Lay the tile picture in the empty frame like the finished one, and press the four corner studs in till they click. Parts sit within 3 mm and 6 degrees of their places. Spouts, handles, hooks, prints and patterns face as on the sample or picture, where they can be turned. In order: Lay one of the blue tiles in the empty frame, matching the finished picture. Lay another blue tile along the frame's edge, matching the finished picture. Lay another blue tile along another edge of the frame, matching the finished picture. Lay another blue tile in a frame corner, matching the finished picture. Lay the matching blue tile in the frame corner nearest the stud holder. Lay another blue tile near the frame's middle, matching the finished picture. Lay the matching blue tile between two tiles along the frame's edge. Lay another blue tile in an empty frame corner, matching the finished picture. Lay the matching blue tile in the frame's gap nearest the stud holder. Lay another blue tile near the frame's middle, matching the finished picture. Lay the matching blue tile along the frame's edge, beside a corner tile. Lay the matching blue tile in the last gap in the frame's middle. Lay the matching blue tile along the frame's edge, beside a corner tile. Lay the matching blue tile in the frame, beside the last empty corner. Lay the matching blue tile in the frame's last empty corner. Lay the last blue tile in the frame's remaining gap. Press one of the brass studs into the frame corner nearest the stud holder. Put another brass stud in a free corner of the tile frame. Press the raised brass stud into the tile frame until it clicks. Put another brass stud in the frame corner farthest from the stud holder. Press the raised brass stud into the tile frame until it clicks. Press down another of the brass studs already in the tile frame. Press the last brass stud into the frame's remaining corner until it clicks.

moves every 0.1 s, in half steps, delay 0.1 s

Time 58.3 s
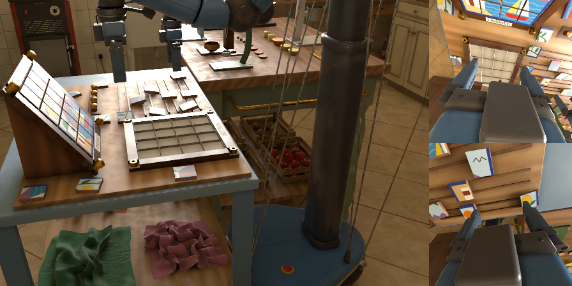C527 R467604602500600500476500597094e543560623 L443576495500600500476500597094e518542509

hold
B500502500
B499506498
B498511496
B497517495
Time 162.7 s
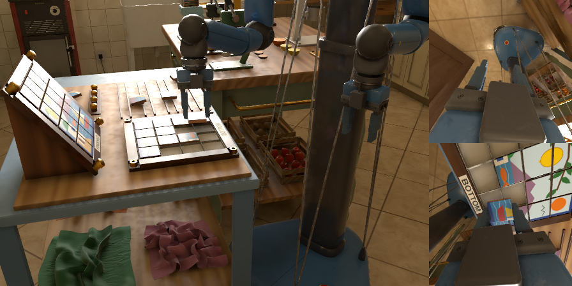C527 R490613511502599487401500483049e537572581 L590612478501600500430500571056e643556538

R516506491499490498500
R505504496
hold
hold
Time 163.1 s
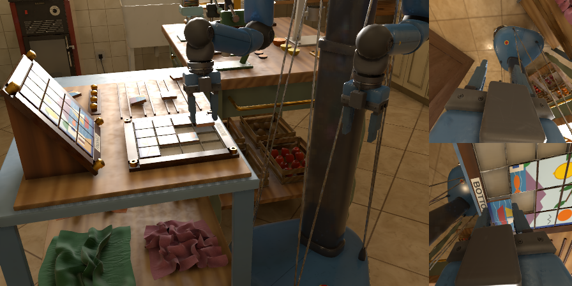C527 R494614509504599486403500476049e537572581 L590612478501600500430500571056e643556538

hold
R500504500
R497512500501500502500
R498514501
R500514500
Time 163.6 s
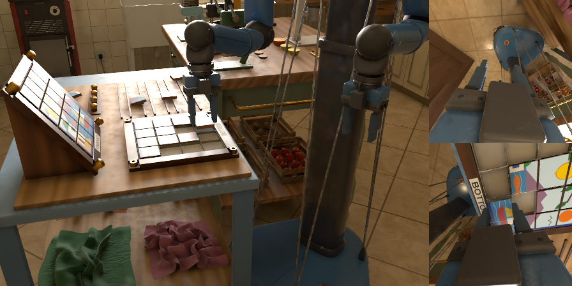C527 R494616509503599487403500476049e537572582 L590612478501600500430500571056e643556538

R500510500
R500506500
hold
hold
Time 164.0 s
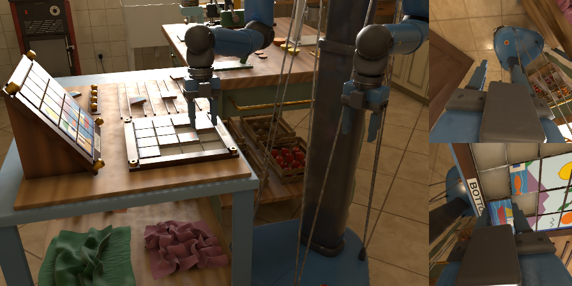C527 R494618509503599487403500476049e537572582 L590612478501600500430500571056e643556538

hold
R500500500500502500510
R500500500500502500507
hold
hold
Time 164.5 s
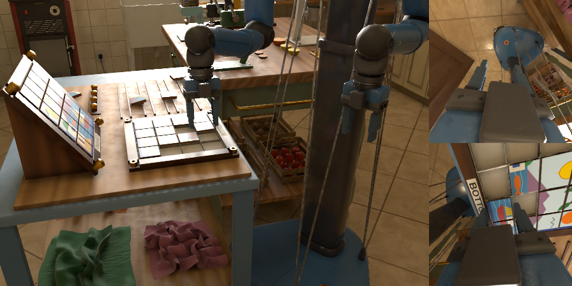C527 R494618509503599487403500477059e537572582 L590612478501600500430500571056e643556538

R500496500
R500492500
R498486504500502500500
R493480508500508500500
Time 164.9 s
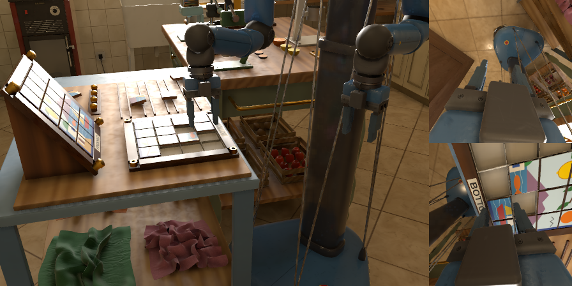C527 R493616510503599487403500478056e537572582 L590612478501600500430500571056e643556538

R478480521500520500500
R458484544503538500500
R439490565503554500500
R423496581503562500500
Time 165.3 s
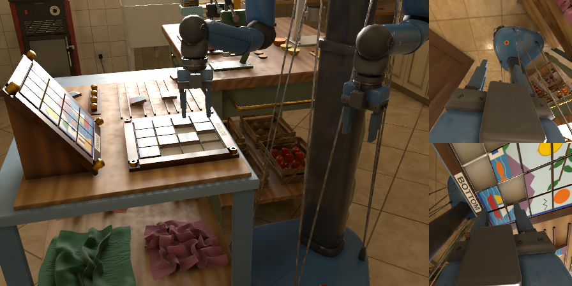C527 R485613518499599487400500504056e539572582 L590612478500600500430500571056e643556538

R413498591504566499500
R408500595504568499500
R407500596503568498500
R408500595503568498500
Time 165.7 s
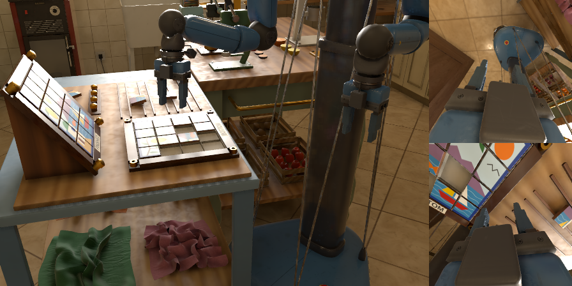C527 R465613539496599491415501553056e538572578 L590612478500600500430500571056e643556538

R408500595504568499500
R410502597504568499500
R418504588503564498500
R430504574503558498500
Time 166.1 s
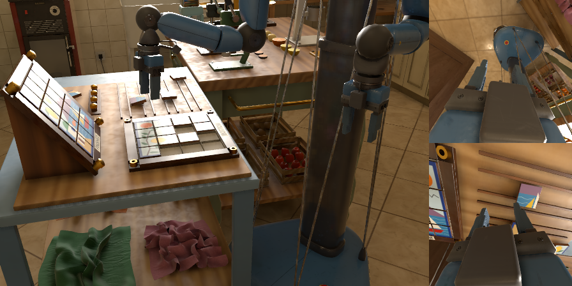C527 R446613559494600495451502587056e527572575 L590612478500600500430500571056e643556538

R449502552502546499500
R471502529500528500500
R487500512501514502500
hold
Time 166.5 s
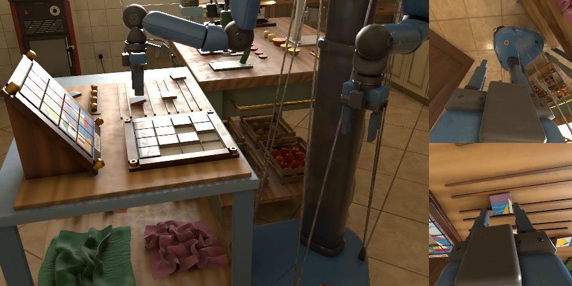C527 R439614567494600497474501596056e521572575 L590612478501600500430500571056e643556538

R500500500
hold
R500500500
R500504500
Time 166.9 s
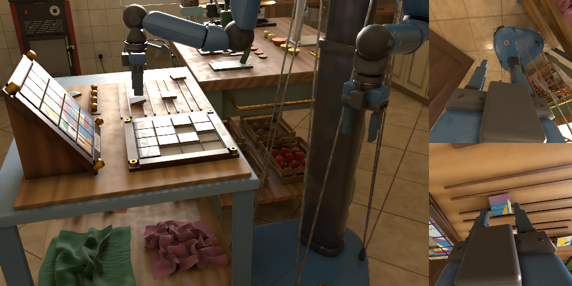C527 R439614567494600497474501597056e521572575 L590612478501600500430500571056e643556538

R497514500
R496522498
R499522498
R500520500
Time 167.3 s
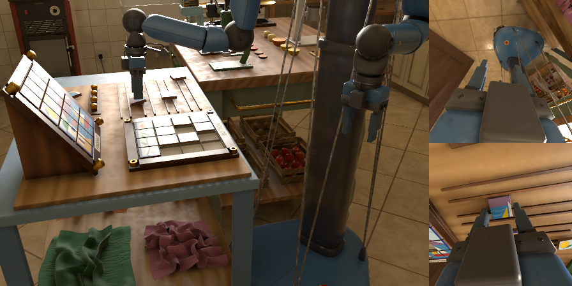C527 R438618567494600497474501596056e521572575 L590612478501600500430500571056e643556538

R500516500
R500508500
hold
hold
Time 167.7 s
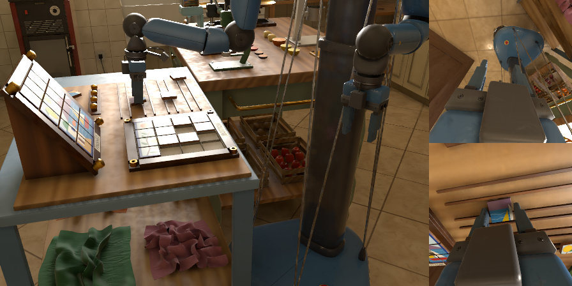C527 R438620567494600497474501596056e521572575 L590612478501600500430500571056e643556538

hold
R500500500499500498490
hold
hold
hold
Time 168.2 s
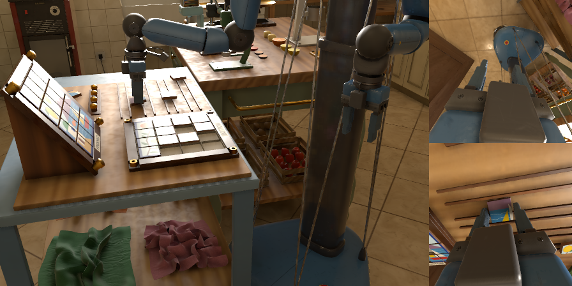C527 R438620567494600497474502596049e521572575 L590612478501600500430500571056e643556538

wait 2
R500494500500500500496
R500484500
R502472496
R506462491501500502500
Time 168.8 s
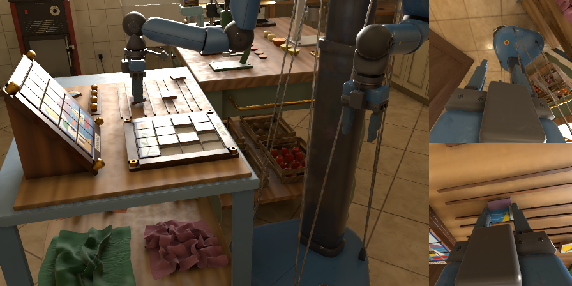C527 R438618567494600497474502596049e521572575 L590612478501600500430500571056e643556538

R516462478500500503500
R532470456498500504500
R547480433499500506500
R560490413499502508500
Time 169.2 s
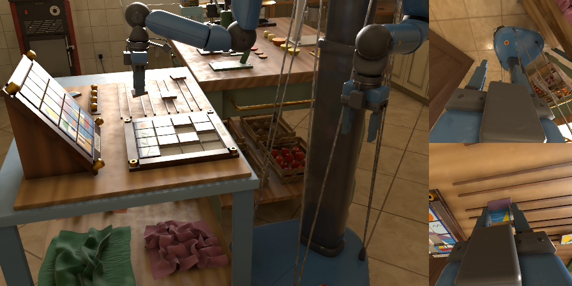C527 R442611561492600497474501596049e524572574 L590612478501600500430500571056e643556538

R567498406497502510500
R569500402496500508500
R569500402498500507500
R569500402496502508500
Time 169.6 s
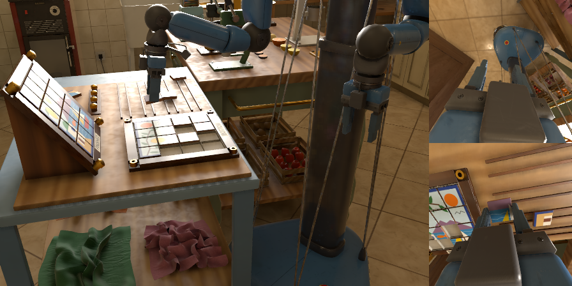C527 R456610541485599496475500597049e535572577 L590612478501600500430500571056e643556537

R569502402496502508500
R569506402496500508500
R562510409498500507500
R553516424498502507500
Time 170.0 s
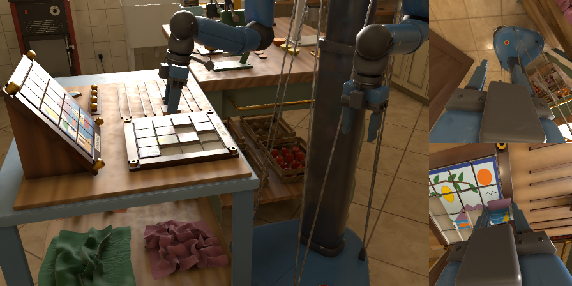C527 R473611517478597495476499597049e536572580 L590612478501600500430500571056e643556538

R537516443
R521512467497500502500
R509508486
hold
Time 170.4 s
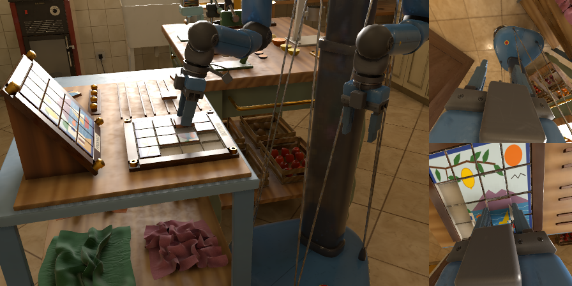C527 R480614507475597494477500597049e535572578 L590612478501600500430500571056e643556538

hold
hold
hold
R499504498
R498510497
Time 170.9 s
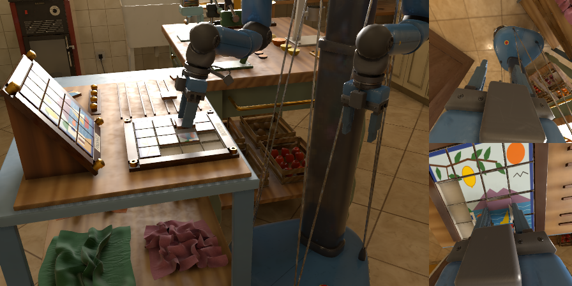C527 R481614507475597494476500597049e535572579 L590612478501600500430500571056e643556538

R498512497
R499510498
R500508500501500502500
R501506502
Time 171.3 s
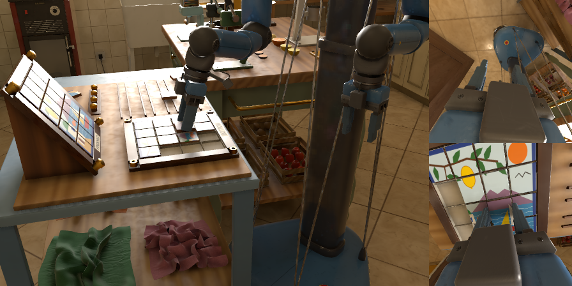C527 R480617506475597494476500597049e534572578 L590612478501600500430500571056e643556538

hold
R500500500
hold
hold
R500500500500500500510
R500500500500500500507
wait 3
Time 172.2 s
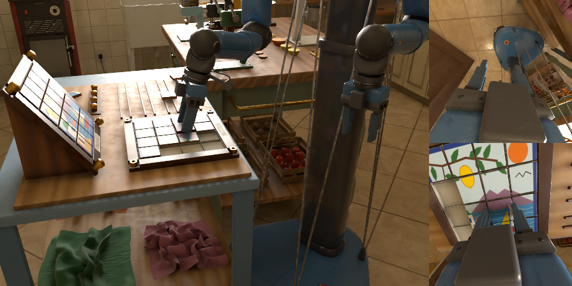C527 R480617506474596494476499597049e534572578 L590612478501600500430500571056e643556538

hold
hold
hold
R502498496
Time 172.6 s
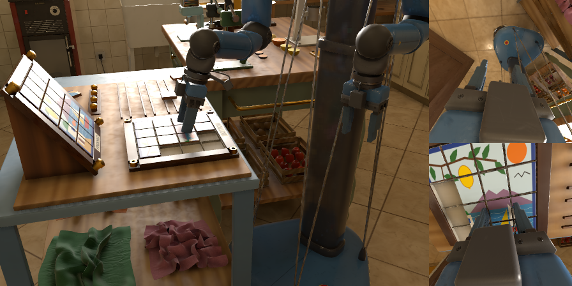C527 R480617507474596494476499597056e534572579 L590612478501600500430500571056e643556538

R502494496
R498492501499500498500
R495490506
R486490525500498497500
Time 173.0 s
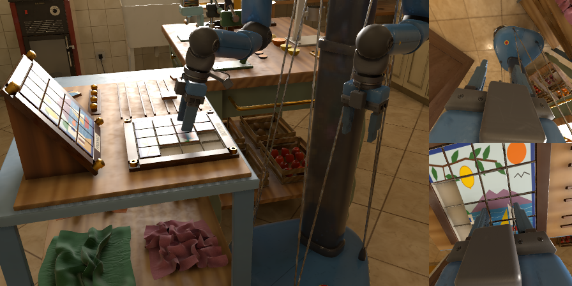C527 R480616507475597494476500597056e535572579 L590612478501600500430500571056e643556538

R474490552502496493500
R462494580503494490500
R457498604502494489500
R455500618503492488500
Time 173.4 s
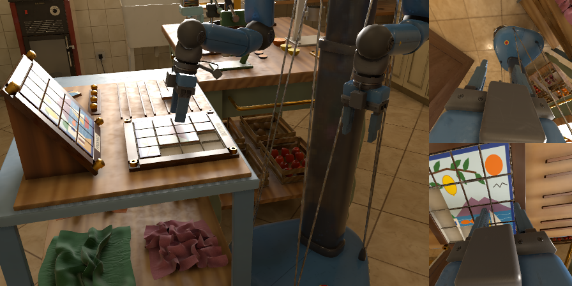C527 R472615523482598494472500596056e539572582 L590612478500600500430500571056e643556538

R459500622504492489500
R464500623504494489500
R471500626506494488500
R475500628507492490500
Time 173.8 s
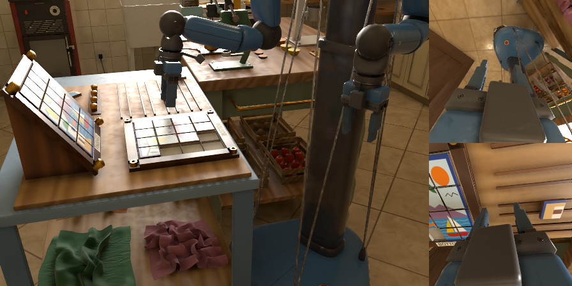C527 R464615551491600496467501594056e543572580 L590612478500600500430500571056e643556538

R482500630507492490500
R490500632506494491500
R494500634504496492500
R500500632505496494500
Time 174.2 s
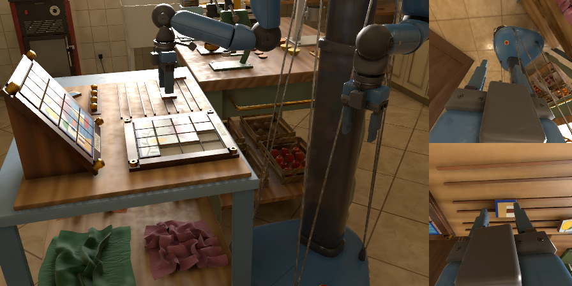C527 R462615579498600498462501593056e541572575 L590612478500600500430500571056e643556538

R506498630
R512498630
R516500630
R519500617
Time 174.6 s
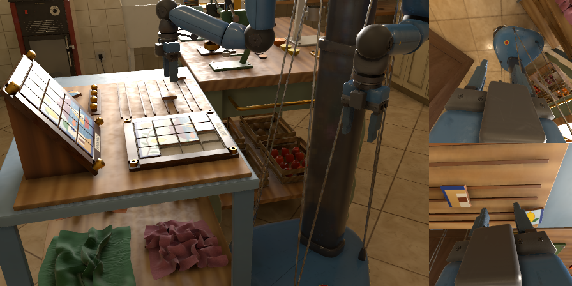C527 R464615608499600499461501592056e535572575 L590612478500600500430500571056e643556538

R521500599
R516500573
R510500540
R503498518
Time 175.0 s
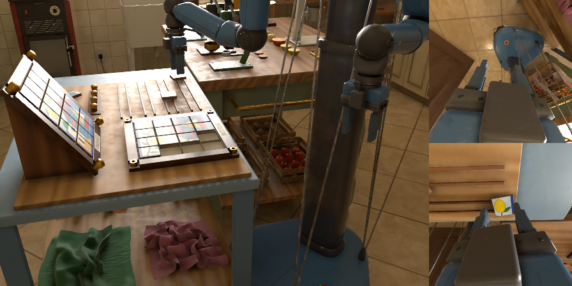C527 R468615623499600499461501592056e531572577 L590612478500600500430500571056e643556538

hold
hold
R500500500
hold
R498504501
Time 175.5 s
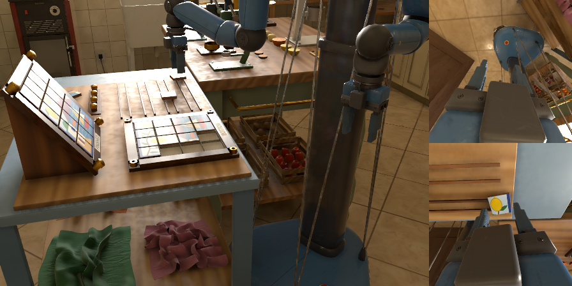C527 R468614624500600500461500592056e531572578 L590612478501600500430500571056e643556538

R496512498
R496520498
R499522498502502499500
R499518498
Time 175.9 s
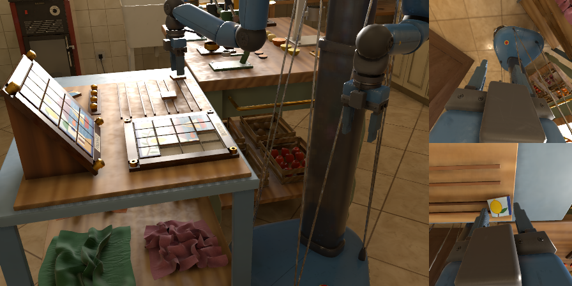C527 R467617624500600500461500592056e531572578 L590612478501600500430500571056e643556538

R500512500500500500500
R500506500
R500502500
hold
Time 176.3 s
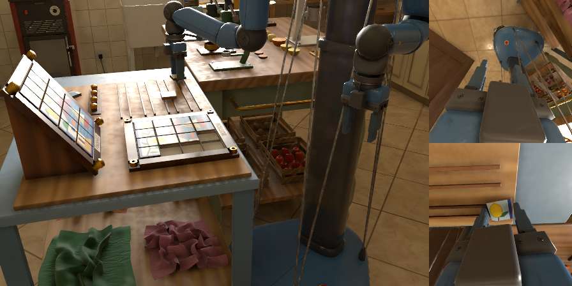C527 R467620624500600500462500592056e531572577 L590612478501600500430500571056e643556538

hold
R500500500500500500490
hold
hold
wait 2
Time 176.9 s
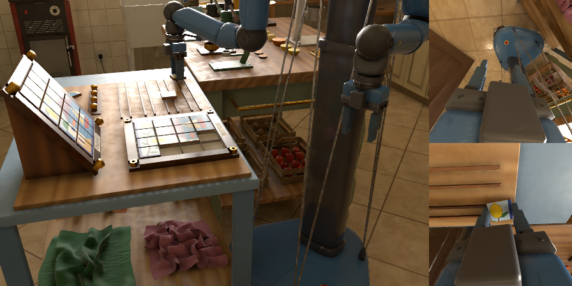C527 R467620624500600500462500592049e531572577 L590612478501600500430500571056e643556538

hold
R500496500500500500496
R500490500
R498482497500496500500
R497476490500492500500
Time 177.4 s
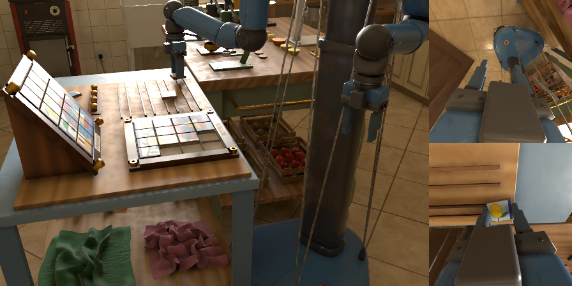C527 R467618624500600500461500592049e531572577 L590612478501600500430500571056e643556538

R493476470500478500500
R488482444500458500500
R487488415500444500500
R486494391500434500500
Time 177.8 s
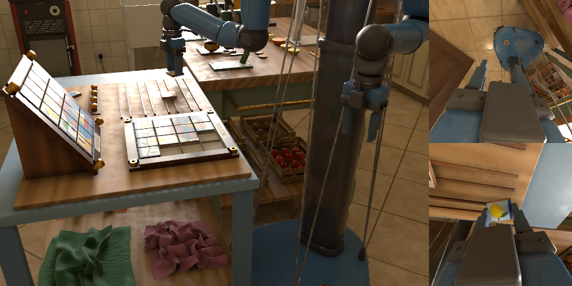C527 R465614612500600501437499577049e534572575 L590612478501600500430500571056e643556538

R489498377497430500500
R493500373497430500500
R498500372498430501500
R501500373498430501500
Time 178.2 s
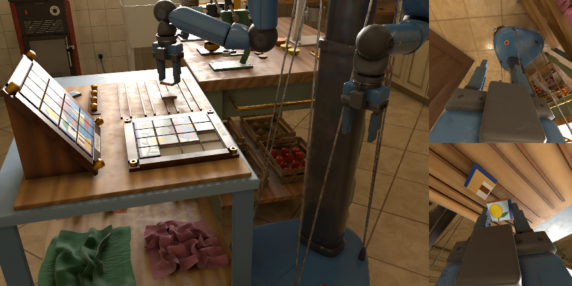C527 R463614584500600501406500534049e541572575 L590612478501600500430500571056e643556537

R503500373497428500500
R505500372497428500500
R507500371497430500500
R509500371499430498500
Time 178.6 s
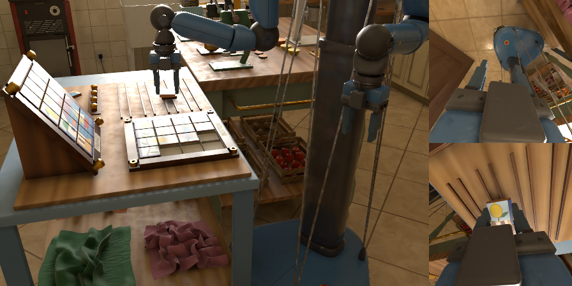C527 R464614557500600501402500480049e539572578 L590612478501600500430500571056e643556538

R509500371499428498500
R512500372497428500500
R514500371497430500500
R515500372499430498500
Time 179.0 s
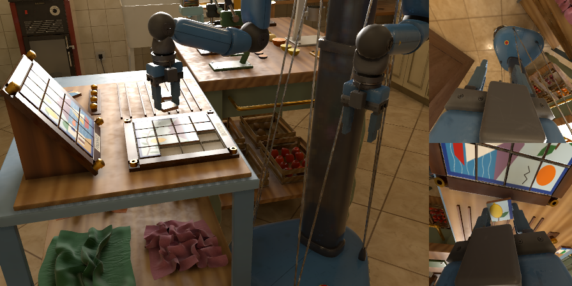C527 R467614528500600501426500432049e530572574 L590612478501600500430500571056e643556538

R515498372499430498500
R515498372497430500500
R515500372497428500500
R516500374499428498500
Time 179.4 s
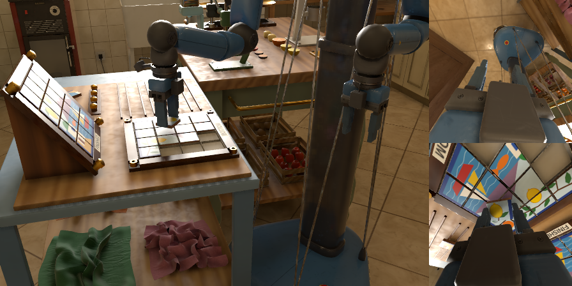C527 R470614504500600500465500406049e523571565 L590612478501600500430500571056e643556538

R516500384500432500500
R515500402498438501500
R511500430497452500500
R505500459497470500500
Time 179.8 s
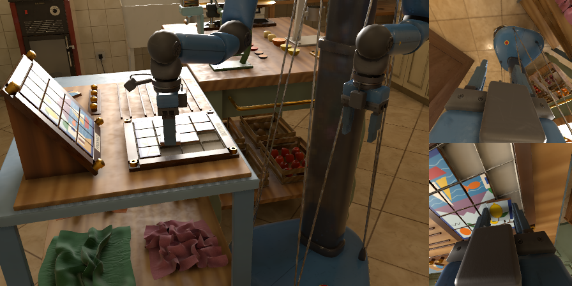C527 R474615480500600501517501402049e515566547 L590612478501600500430500571056e643556538

R501500482497486500500
R501500494500496500500
R500498500
hold
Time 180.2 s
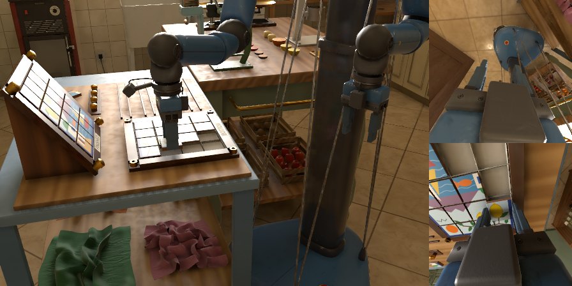C527 R474615477500600500524500403049e515565545 L590612478501600500430500571056e643556538

hold
R499504498
R499510498
R499512498
R500512500
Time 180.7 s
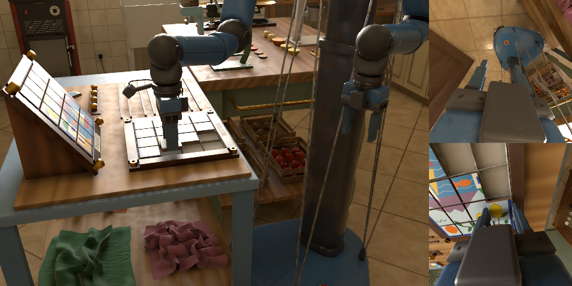C527 R474616477500600500524500403049e515565545 L590612478501600500430500571056e643556538

R500510500
R500506500
R500502500
hold
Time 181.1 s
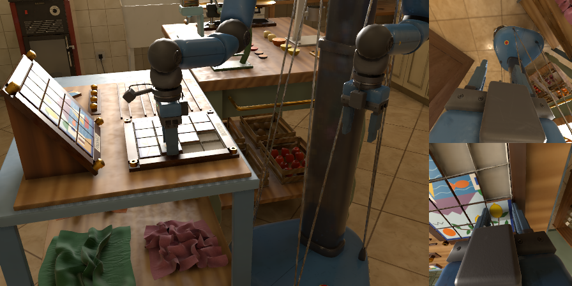C527 R474618477500600500524500403049e515565545 L590612478501600500430500571056e643556538

hold
R500500500500500500510
R500500500500500500507
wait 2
R500496500
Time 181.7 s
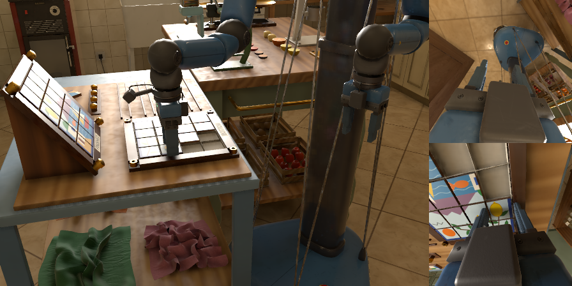C527 R474618477500600500524500403056e515565545 L590612478501600500430500571056e643556538

R500490500
R499484506500504500500
R498478511500510500500
R491478529500526497500
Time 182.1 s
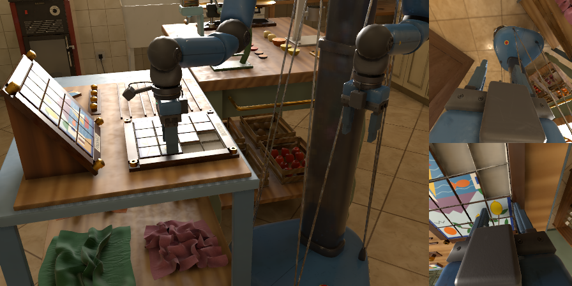C527 R474616478500600500521500402056e515565546 L590612478501600500430500571056e643556538

R482482556499548496500
R472490583499566496500
R460496604500576493500
R450498614498580491500
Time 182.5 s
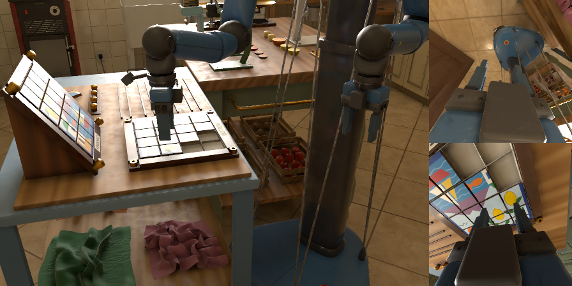C527 R469612492503600499481499402056e516569556 L590612478500600500430500571056e643556538

R443500612498582494500
R435500608498582494500
R427500603496580495500
R421500598495580496500
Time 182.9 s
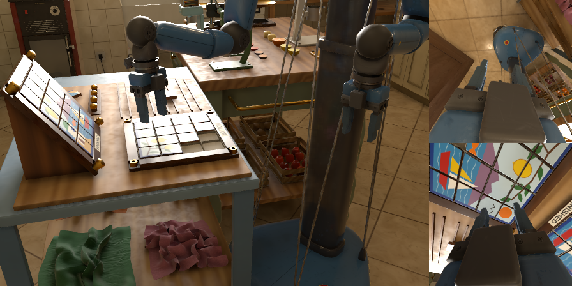C527 R457612513506600494433500426056e516570563 L590612478500600500430500571056e643556538

R413500594496582498500
R405500587496582498500
R398500580494582499500
R390500574494582502500
